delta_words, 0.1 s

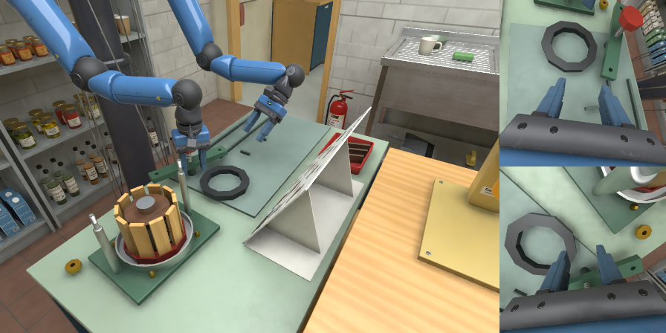R -169 509 679, -5 100 -1, -92 -5 -39, 44. L 8 489 841, -58 73 -37, -66 -15 74, 55. Base. Camera 1420, -1 60 80, 100 1 0

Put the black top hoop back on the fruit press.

R right 18 down 41 away 15 tipaway 1 cw 2 tipright 3 L right 0 B500500500
